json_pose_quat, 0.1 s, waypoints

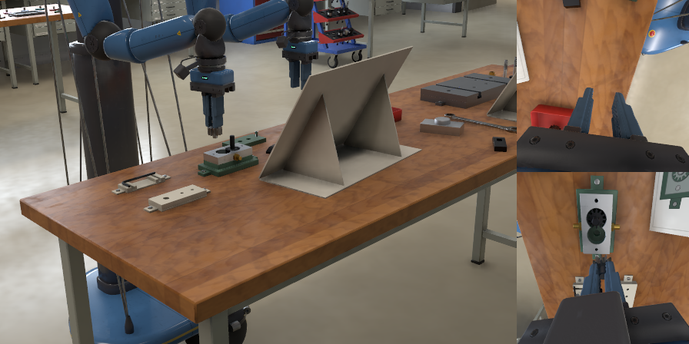R 508 -91 130, 0 0 -100, 98 19 0, 11. L 399 318 132, 0 0 -100, -100 2 0, 30. Base. Camera 1734 -1095 571, -69 64 -34, 69 73 -3
{"right": {"position": [0.508, -0.091, 0.130], "rotation": [0.003, 0.635, 0.772, 0.000], "gripper": 0.011}, "left": {"position": [0.399, 0.318, 0.132], "rotation": [0.000, -0.701, 0.713, 0.000], "gripper": 0.030}, "base": [0.000, 0.000, 0.000]}

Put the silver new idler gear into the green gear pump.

{"right": {"position": [0.496, -0.058, 0.101], "rotation": [0.003, 0.621, 0.783, 0.000], "gripper": 0.000}, "left": {"position": [0.399, 0.318, 0.131], "rotation": [0.000, -0.700, 0.714, 0.000]}}
